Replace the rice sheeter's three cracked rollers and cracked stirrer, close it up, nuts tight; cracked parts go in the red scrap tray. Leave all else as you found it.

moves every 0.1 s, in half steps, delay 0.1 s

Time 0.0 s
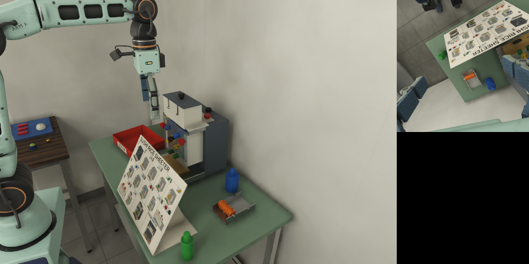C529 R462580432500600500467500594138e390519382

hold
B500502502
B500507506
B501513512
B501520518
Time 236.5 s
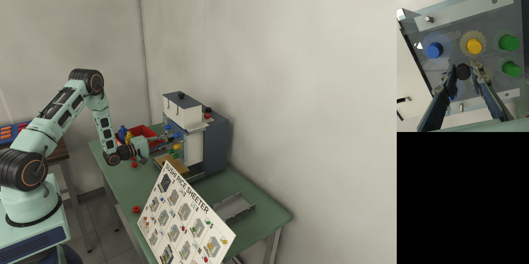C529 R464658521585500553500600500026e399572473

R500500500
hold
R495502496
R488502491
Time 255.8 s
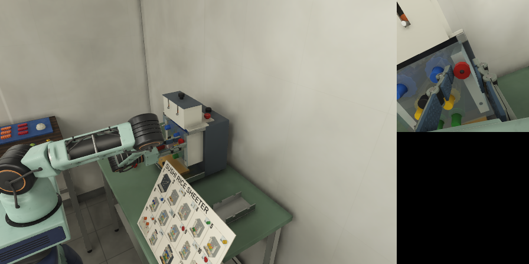C529 R477651501584500554554497416040e457584421

R500500500398502436500
R502500499400502437500
R500498500398502436500
R500498500400502437500
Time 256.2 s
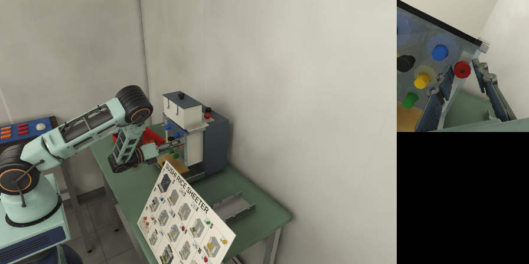C529 R477651501584500554532420450040e445572436

R500500500398502436500
R500502500400500437500
R500500500398500436500
R500500500401502436500
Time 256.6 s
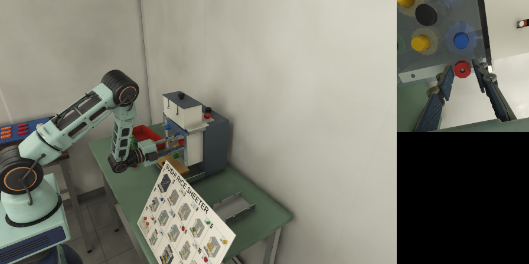C529 R477651501584500555486403522040e432566449

R498500501401502436500
R498500501400502437500
R499500498400502437500
R499502498400502437500
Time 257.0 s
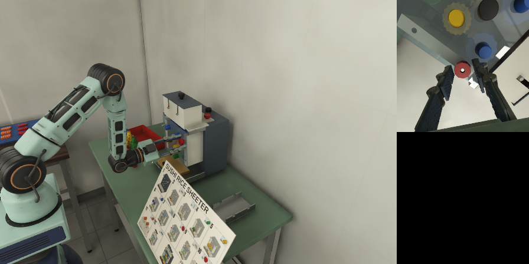C529 R477651501584500554450460577040e418563459

R500500500401502436500
R500500500398502436500
R500500500398502436500
R500500500398500436500
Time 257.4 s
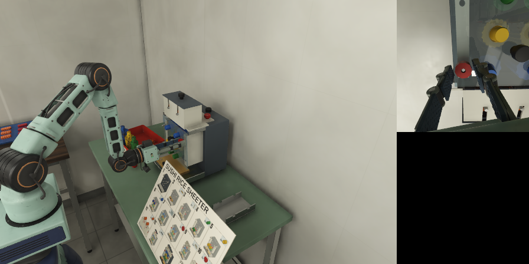C529 R477651501584500554452546575040e404564467

R500500500400500437500
R500500500401502436500
R499500498408502439483
R498502501440500462500
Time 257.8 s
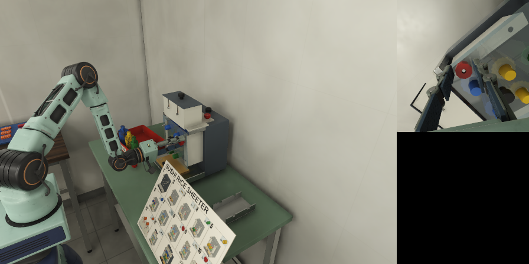C529 R477651501584500554483595526040e393567472

hold
R502500499499502498500
hold
hold
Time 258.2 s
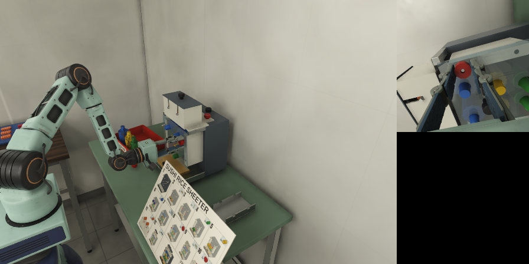C529 R477651501584500554500600500030e387569475

R502498499508500504500
R502500499542500526500
R502500499579500551500
R502500499598500562500
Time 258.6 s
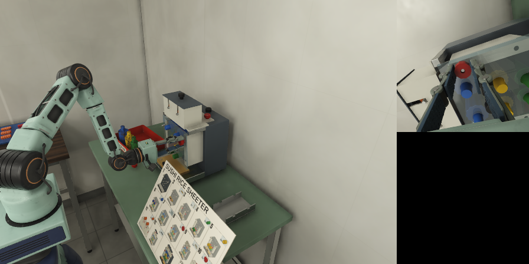C529 R477651501584500554486597521030e393567472

R502500499602500564500
R502500499603500566500
R502500499603500566500
R502500499602500564500
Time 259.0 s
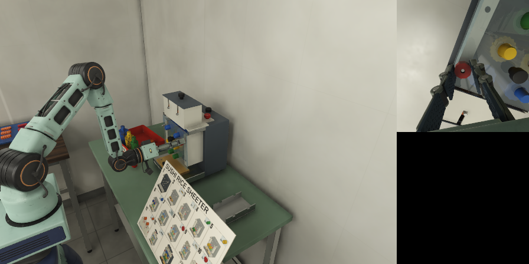C529 R477651501584500554454551572030e405564467

R502500499602500564500
R502498499603500566500
R502498499603500566500
R502498499600500566500
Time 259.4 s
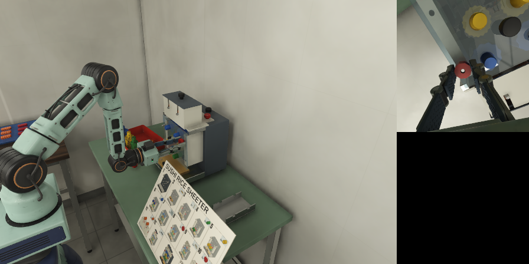C529 R477651501584500554451456575030e422564456

R502498499603500566500
R502498499603502566500
R502498499603502566500
R502498499603500566500
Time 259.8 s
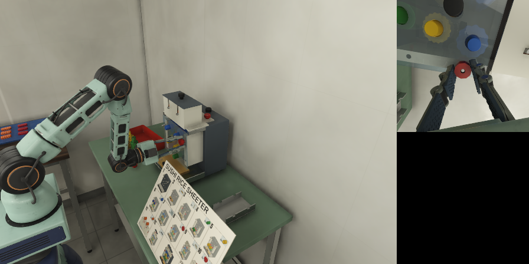C529 R477651501584500554488402519030e435567446

R502498499603500566500
R502498499603500566500
R502498499603500566500
R502498499603500566500
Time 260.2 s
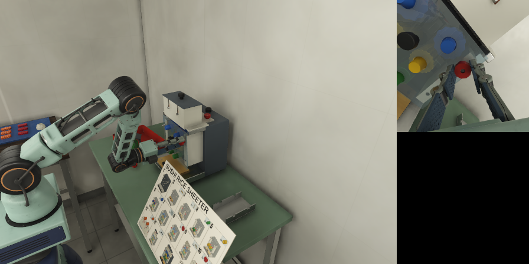C529 R477651501584500554534422448030e449575432

R502498499603500566500
R502498499603502566500e548568430
R502498499597502561510
R502498499560500538500
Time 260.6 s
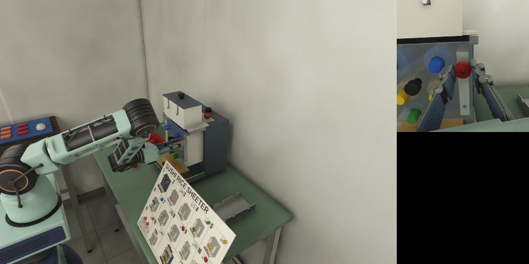C529 R477651501584501554554500416030e459589417

R502498499522500513500
R498498501
R498500501495500496500
R500500500462500476500
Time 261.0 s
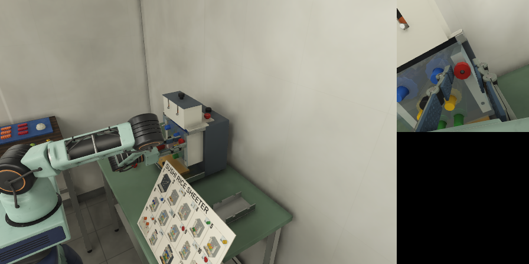C529 R477651501584500554553520418040e460591415

R500500500427500452500
R498500501410500442500e456432572
R500500500407502441500
R500498500407502441500
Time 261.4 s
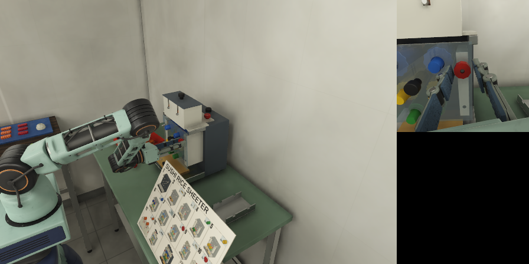C529 R477651501584500555549458424040e452578429

R500500500409502443500
R500500500407502441500
R500500500407502441500
R500500500409502443500
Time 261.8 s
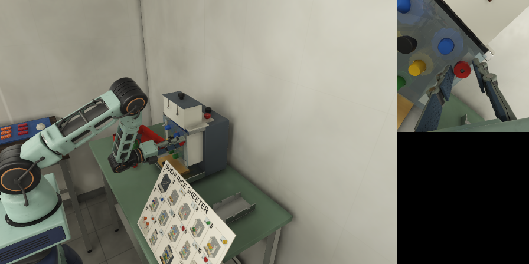C529 R477651501584499554521408466040e443571439

R500500500407500441500
R500500500406500443500
R500500500409502443500
R498500501407502441500
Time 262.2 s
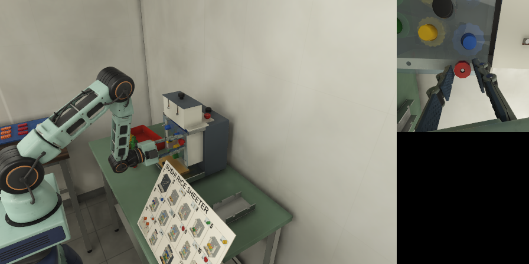C529 R477651501584500555478408533040e431565449

R498502501407502441500
R500500500409502443500
R500500500409500443500
R499500498407500441500
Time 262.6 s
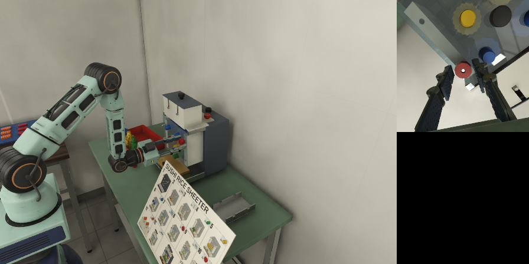C529 R477651501584500554448476582040e415563461

R499500498409502440500
R500500500406502440500
R500500500407502441500
R500500500407500441500
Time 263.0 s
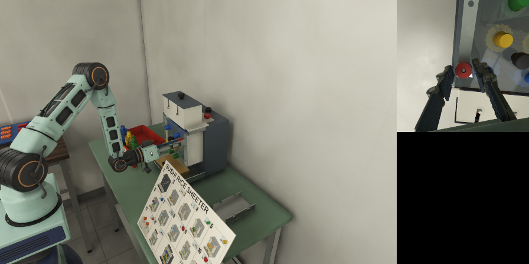C529 R477651501584500554455555570040e402565468

R498502501413500445500
R500500500448502466500
R500500500482502489500
hold
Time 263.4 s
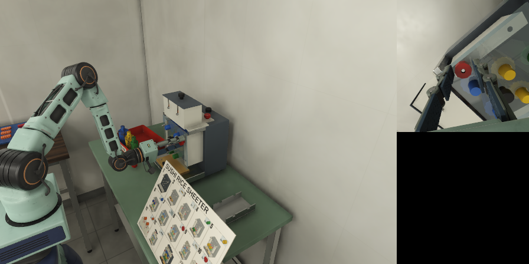C529 R477651501584500554479592533040e394567472

R500500500500500500500
R500500500495500496500
R500500500470500480500
R500500500448500466460
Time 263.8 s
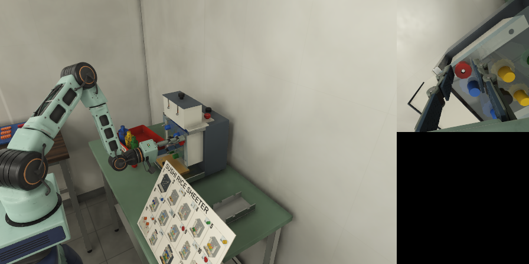C529 R477651501584500554482594528040e392568473

R498500501461500474500
R499500498486500491500
hold
hold
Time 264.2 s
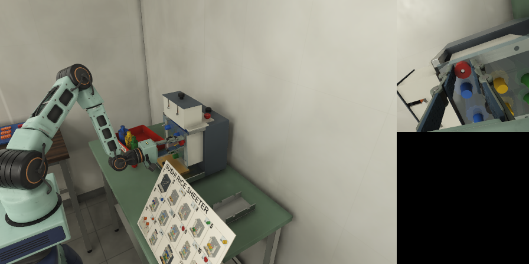C529 R477651501584500554496600506031e388569475

hold
R500500500508500504500
R500500500542500526500
R502500499577500550500
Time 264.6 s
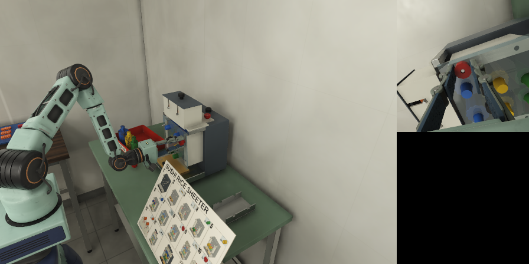C529 R477651501584500554493599511030e391568474

R502500499595500562500
R502500499599500564500
R502500499599500564500
R502500499600500566500
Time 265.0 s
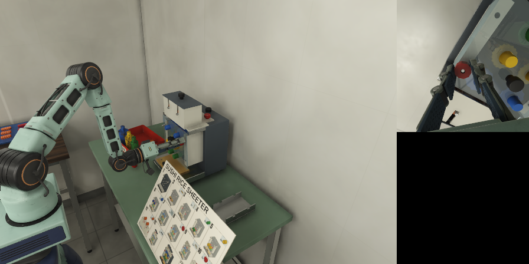C529 R477651501584500554459566563030e401565469

R502498499599500564500
R502498499599500564500
R502498499599500564500
R502498499600500566500
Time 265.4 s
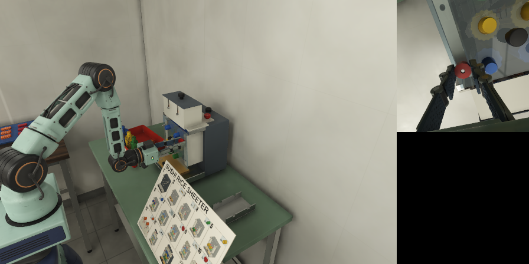C529 R477651501584500554448474581030e419563459

R502498499602500564500
R502498499602500564500
R502498499599500564500
R502498499600502563500
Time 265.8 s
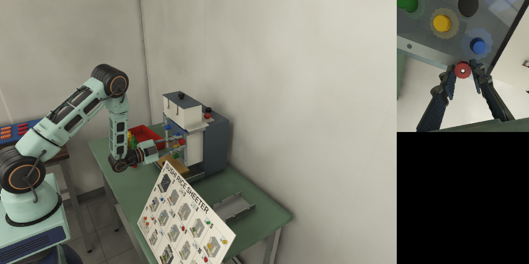C529 R477651501584500554478409534030e432565448

R502498499598502562500
R502498499599500564500
R502500499600500563500
R502500499600500563500
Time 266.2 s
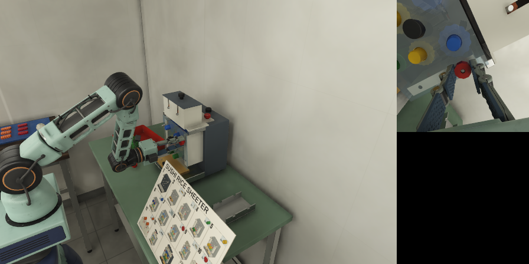C529 R477651501584500554518406472030e442570440

R502500499602500564500
R502500499598500562500
R502498499578500549500e537548446
R502498499559500536500
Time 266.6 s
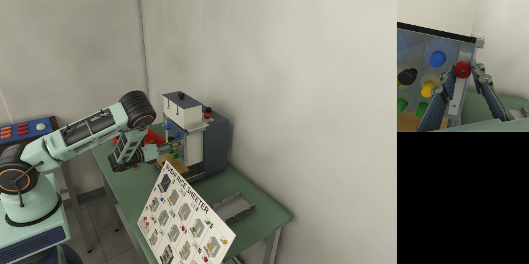C529 R477651501584500554551465421030e454580425

R502498499547502530500
R502498499546502529500
R502498499546500529500
R502500499546500529500
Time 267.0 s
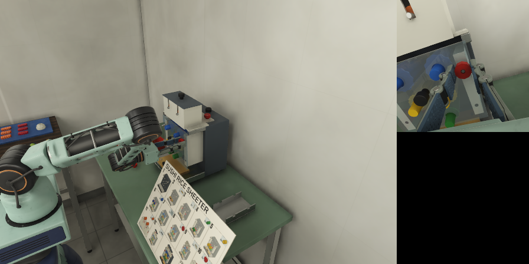C529 R477651501584500554553510416030e459588417

R502502499541500525500e520558453
R502502499535500521500e520572446
R502502499522500513500
hold
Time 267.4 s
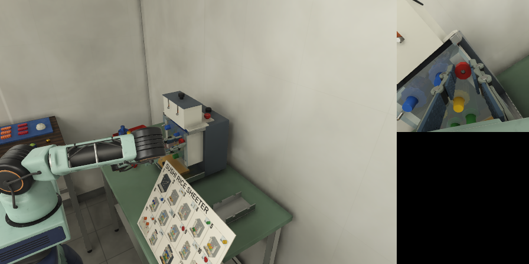C529 R477651501584500554548545425028e463601406

hold
R500502500506500505500e502522489
R500500500513500508500e505534476
hold
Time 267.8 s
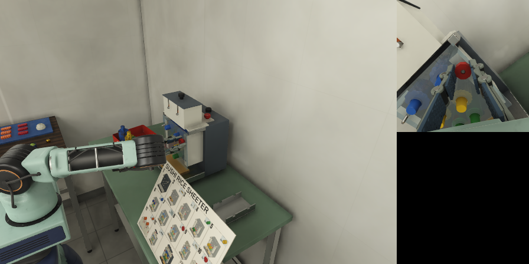C529 R477651501584500554547549427028e464605404

hold
hold
R502500499501500502513
hold
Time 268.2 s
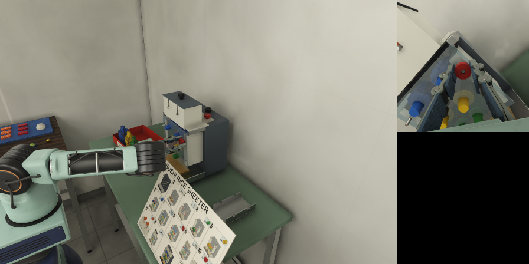C529 R477651501584500554546552428028e464606403

R500500500
hold
R493500498
R487500492e500522493
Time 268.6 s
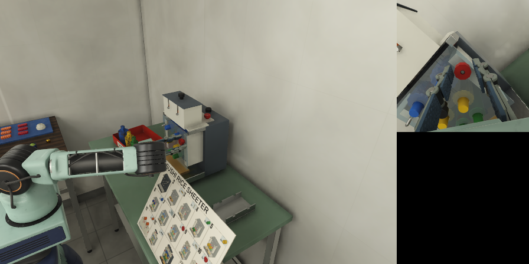C529 R477651501584500554546552428041e464606403

R476502488499498498509e503530483
R465506483493496498500e502532479
R456512488484488495500e504512482
R455518496473480490500
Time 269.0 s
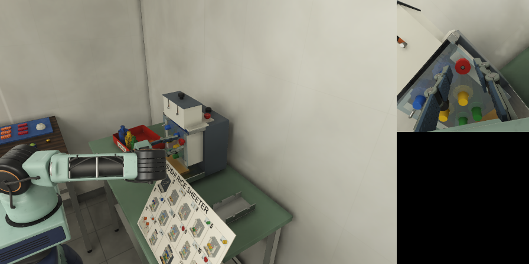C529 R472652498583501555548550428050e464611400

R458522506466474488500
R462526516462470486500
R465528520459468485500
R468526521461466487500
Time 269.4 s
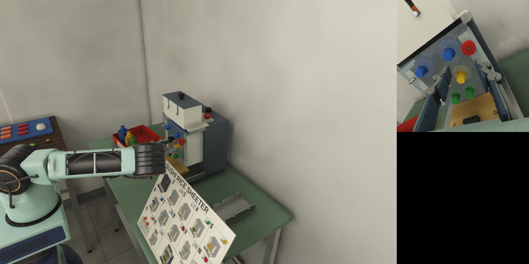C529 R463656499572508568564528429050e464603399

R471524521462466488500
R474524522462466488500e479412508
R473520525463466490500
R476518525464466492500
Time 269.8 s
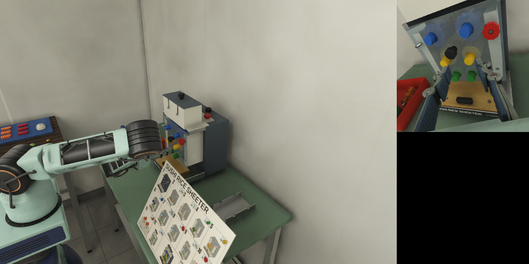C529 R457662504555523580582502443050e461586400

R475516523467464492500
R475516523467466492500
R472514523468466494500
R469512522468466496500
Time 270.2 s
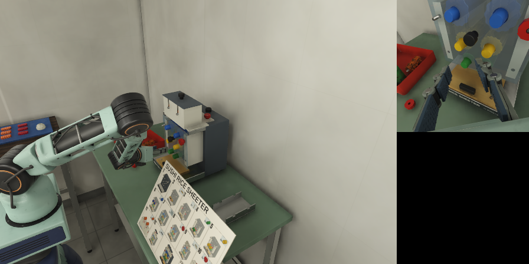C529 R451666510535543583594482470050e453566404

R467510519468466496500
R463508517469466498500
R457508516469468498500
R453510514467470499500
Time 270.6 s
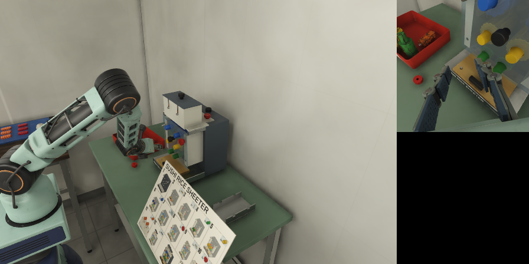C529 R443668514515561577597476500050e443553410

R448512513467474502500
R447512512467478502500
R445516513466480500500
R442520515464482499500
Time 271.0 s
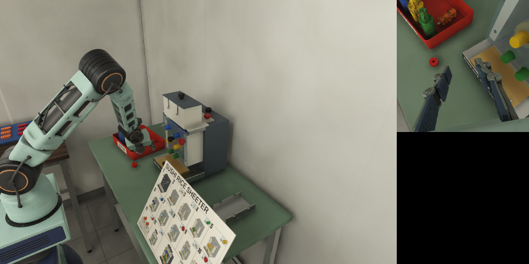C529 R434670516503577564595479521050e434546419

R445524520464486499500
R449528525463490500500
R454532531462492498500e410514601
R458538538462492496500
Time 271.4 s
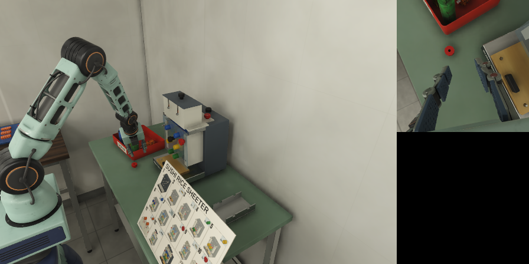C529 R422675521497591542592487536050e415542439

R463544544462492496500
R468550551464492494500
R475552548468494494500
R484550539475496496500
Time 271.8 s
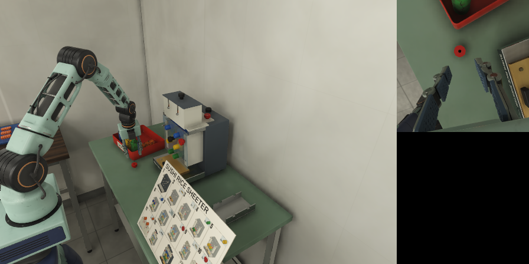C529 R415684530498599515590496544050e401553460

R490540527483496497500
R495528514
R498516504499500498500
hold
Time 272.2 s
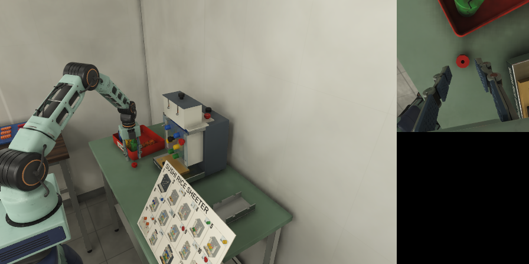C529 R412693536499600500588500547050e397566471

hold
R498500501
hold
R500502500
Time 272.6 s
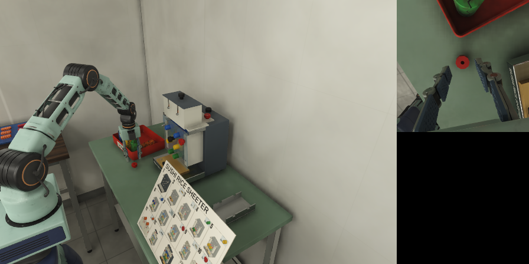C529 R412694536500600501589500547050e396567471

R500506500
R500516500
R498524501
R498530501
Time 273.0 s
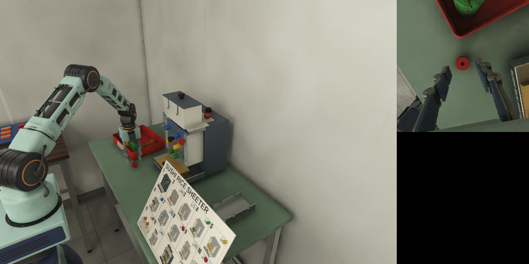C529 R412696536500600501589500547050e396568472

R498534501
R498532501500498500500
R500524503
R500516500500500500500
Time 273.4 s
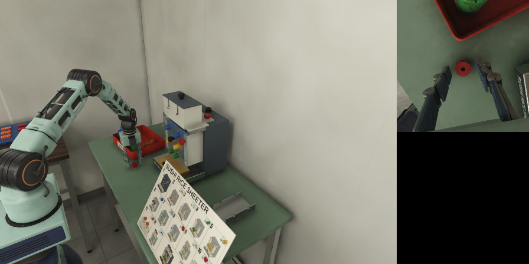C529 R412703537500600500588500547050e397572474

R500510500
R500504500
hold
R500500500500500500473
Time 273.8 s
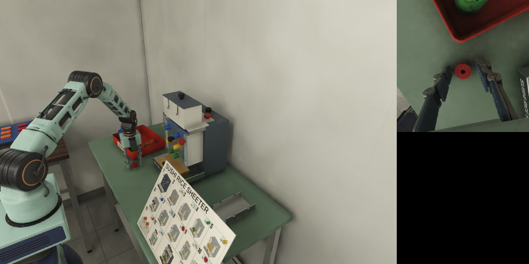C529 R412705537500600500588500547050e397574475

hold
hold
hold
hold
